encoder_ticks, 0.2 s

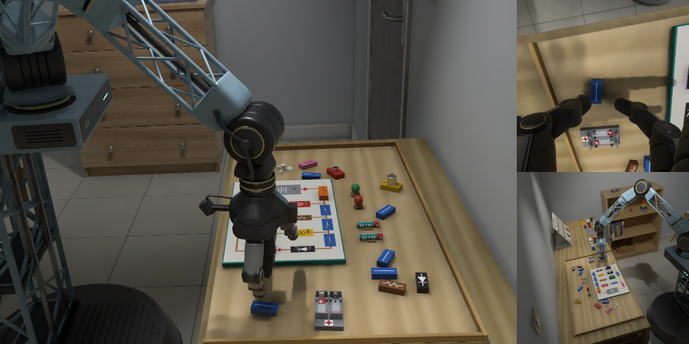R joints 69 52 35 94 -38 47 -92, 569 -502 80, -1 1 -100, 26 97 1, 32, tips 0 -29 175, 30 124 158, 0 27 178, -30 125 157. Torso joints 488. Base. Camera 578 -1379 708, -1 90 -43, 100 -2 -6
2830,2640,2450,3117,1618,2587,1002,32,0,-29,175,30,124,158,0,27,178,-30,125,157,488,0,0,2048

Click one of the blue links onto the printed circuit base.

2821,2658,2432,3107,1609,2570,1009,33,0,-29,176,30,125,158,0,27,178,-30,125,157,488,0,0,2048
